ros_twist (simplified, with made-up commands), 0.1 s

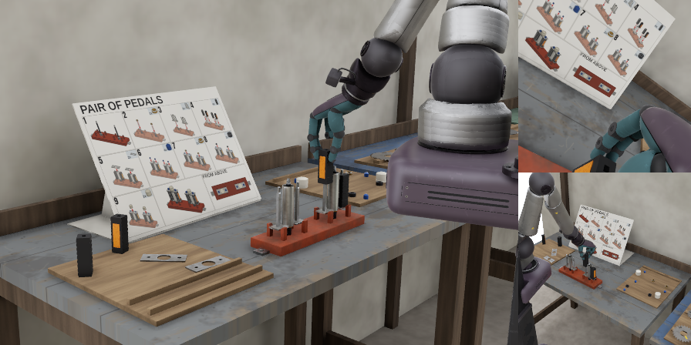R 355 -194 964, 2 2 -100, 92 -40 1, 17, tips 15 29 125, 24 61 126, 6 62 125, -10 42 56, -22 41 51. Base. Camera -82 1117 1261, 40 -89 -24, -91 -41 1

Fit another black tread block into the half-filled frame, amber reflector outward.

twist: {linear: {x: -0.004, y: 0.000, z: -0.116}, angular: {x: 0.00, y: 0.00, z: 0.00}}
gripper: {position: 0.002}
thumb: {thumb_x: 0.000, thumb_y: 0.000, thumb_z: 0.000}
index: {index_x: 0.000, index_y: 0.000, index_z: 0.000}
middle: {middle_x: 0.000, middle_y: 0.000, middle_z: 0.000}
ring: {ring_x: 0.000, ring_y: 0.000, ring_z: 0.000}
little: {little_x: 0.000, little_y: 0.000, little_z: 0.000}
cmd_vel: {linear: {x: 0.000, y: 0.000}, angular: {z: 0.00}}
